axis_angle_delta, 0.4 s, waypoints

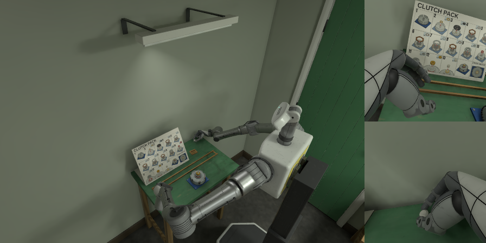R 820 -201 29, 26 75 -61, 94 -33 -1, 6, tips 16 35 134, 17 64 135, 7 49 68, -11 46 61. L 561 375 135, 9 -74 -67, -99 -13 1, 36, tips 14 -24 134, 26 -77 135, 7 -77 135, -11 -43 71. Camera -149 935 1377, 56 -56 -61, -71 -70 -1

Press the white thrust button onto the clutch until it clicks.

right position: -3.0 0.1 8.4; rotation: 0.49 -0.28 0.83 0.6; gripper: 0.0; thumb: -0.1 0.8 -0.2; index: 0.1 -0.8 -0.2; middle: 0.0 0.0 0.0; ring: 0.0 0.0 0.0
left position: -0.1 0.0 0.1; rotation: 0.56 -0.80 0.21 0.1; gripper: 3.7; thumb: 0.0 0.0 0.0; ring: 0.0 0.0 0.0
